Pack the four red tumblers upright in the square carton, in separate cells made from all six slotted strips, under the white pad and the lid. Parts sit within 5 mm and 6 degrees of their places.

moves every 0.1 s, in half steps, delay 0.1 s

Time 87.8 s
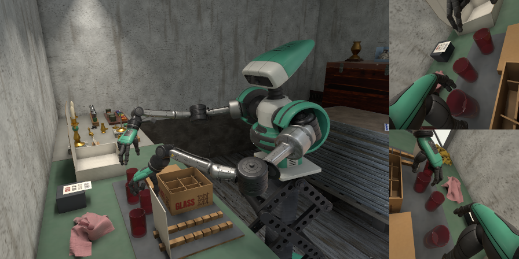C518 R421626536500600500466500406096t515488623i523604625m506606626r490540566l479539560e502587593 L447642485500600500597500476074t515498624i524409625m506408625r490460566l479461560e543598433

hold
L500500500t500497500i500502500m500503500
Lt500492500i500508500m500508500
Lt500488500i500512500m500512500
Lt500499500i501500500m500501500
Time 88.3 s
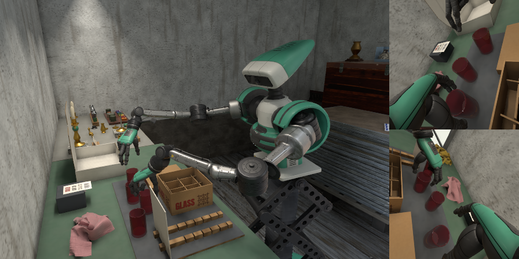C518 R421626536500600500466500406096t515488623i523604625m506606626r490540566l479539560e502587593 L447642485500600500597500475064t515493624i524414626m506414625r490460566l479461560e543598433

Lt500494500i500502500m500503500l500500499
Lt500488499i499505500m500506499r500500498l500500498
Lt501480498i499511499m500510498r500500497l501500497
Lt501484498r500500497
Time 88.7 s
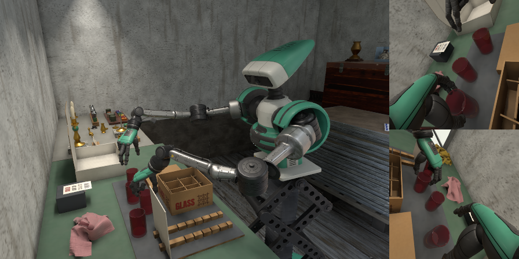C518 R421626536500600500466500406096t515488623i523604625m506606626r490540566l479539560e502587593 L447642485500600500597500475052t515486624i523418626m506419625r490460565l479461558e543598433

L500496500t501483498i500510499m500509499r500500497l501499497
L500486500t501483497m500509499r500500497
L500472500i499509499r500500497l500500498
L500442500t501484497i499508499r500500497l500500498
L503416500t501486498i499507499m500507498l500500498e493462493
